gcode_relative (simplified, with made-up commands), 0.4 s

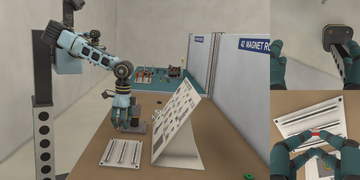R 140 -650 961, 0 -1 -100, 74 68 -1, 10, tips 19 -12 130, 19 14 131, -19 6 128, -19 -5 127. L 309 350 1076, 0 0 -100, 0 -100 0, 112, tips 19 66 131, 19 -66 131, -19 -66 131, -19 66 131. Base. Camera -196 -1451 1314, 42 88 -23, 91 -42 5

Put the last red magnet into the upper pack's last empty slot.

T1 G91 G1 X57.1 Y58.5 Z40.2 A-0.1 B-0.1 C-14.0 S0.0
T2 G91 G1 X0.3 Y0.1 Z-0.1
